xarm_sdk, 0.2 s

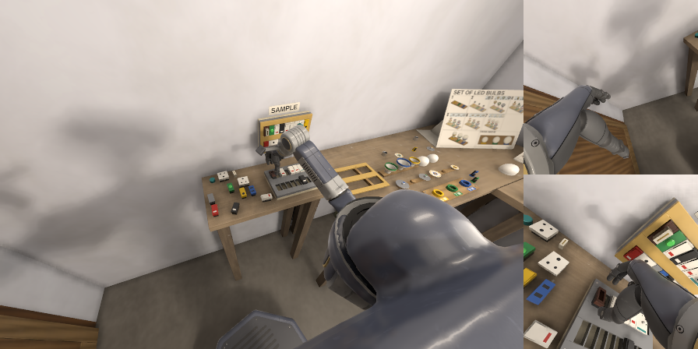R 529 -402 85, 0 0 -100, 97 -26 0, 55, tips 15 11 124, 24 82 125, 6 82 126, -10 40 66, -22 39 59. L 389 322 314, 0 0 -100, -100 0 0, 96, tips 15 12 123, 21 -106 124, 4 -106 125, -13 -107 122, -28 -104 102. Base. Head -35 45. Camera 100 -46 587, 58 -40 -70, -57 -82 0
right.set_servo_cartesian([528.7, -401.7, 84.7, -179.9, 0.0, 74.8])
right.set_gripper_position(491)
right.move_thumb(14.9, 11.4, 124.3)
right.move_index(23.8, 81.8, 125.3)
right.move_middle(6.3, 81.8, 125.7)
right.move_ring(-9.8, 40.3, 65.5)
right.move_little(-21.6, 39.3, 59.2)
left.set_servo_cartesian([389.5, 321.5, 314.4, 179.8, -0.1, -90.0])
left.set_gripper_position(850)
left.move_thumb(15.1, 12.0, 123.1)
left.move_index(21.1, -105.7, 124.2)
left.move_middle(4.0, -106.2, 125.3)
left.move_ring(-12.5, -106.9, 121.5)
left.move_little(-28.1, -104.4, 102.2)
base.move(0.0, 0.0, 0.0)
head.move(-34.6, 44.6)

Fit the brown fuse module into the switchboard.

right.set_servo_cartesian([527.9, -402.1, 81.9, -179.8, 0.1, 74.9])
right.set_gripper_position(493)
right.move_thumb(14.9, 11.5, 124.3)
right.move_index(23.8, 81.6, 125.3)
right.move_middle(6.2, 81.9, 125.7)
right.move_ring(-9.9, 40.2, 65.2)
right.move_little(-21.4, 39.3, 58.6)
left.set_servo_cartesian([389.6, 321.3, 314.4, 179.9, 0.0, -90.0])
